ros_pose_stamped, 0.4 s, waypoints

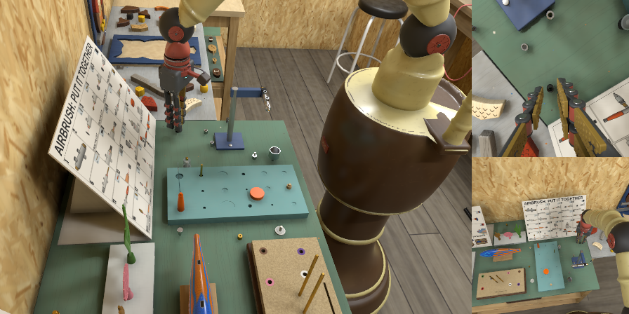R 656 -2 42, 0 0 -100, 50 86 0, 22. Base. Camera 634 854 713, -13 -72 -68, -99 9 10
pose: {position: {x: 0.6564, y: -0.0015, z: 0.0417}, orientation: {x: -0.261, y: -0.965, z: -0.001, w: 0.001}}
gripper: {position: 0.0223}
base: {forward: 0.0000, left: 0.0000, turn_left: 0.000}

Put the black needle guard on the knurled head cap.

pose: {position: {x: 0.6562, y: -0.0035, z: 0.0237}, orientation: {x: -0.261, y: -0.965, z: -0.001, w: 0.001}}
base: {forward: -0.0001, left: -0.0007, turn_left: 0.000}
